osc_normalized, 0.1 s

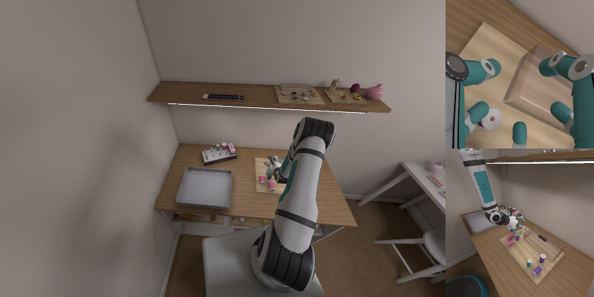R 598 -305 940, 73 -26 -63, -50 -83 -24, 75, tips 0 -45 146, 43 -14 147, 27 37 146, -27 37 147, -43 -14 146. Base. Camera 21 170 1822, 67 -13 -73, -19 -98 0

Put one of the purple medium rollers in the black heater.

[-0.007, 0.000, -0.032, 0.003, 0.015, -0.014, 0.04, 0.000, 0.000, 0.000, 0.000, 0.000, 0.000, 0.000, 0.000, 0.000, 0.000, 0.000, 0.000, 0.000, 0.000, 0.000, 0.000, 0.000, 0.000]
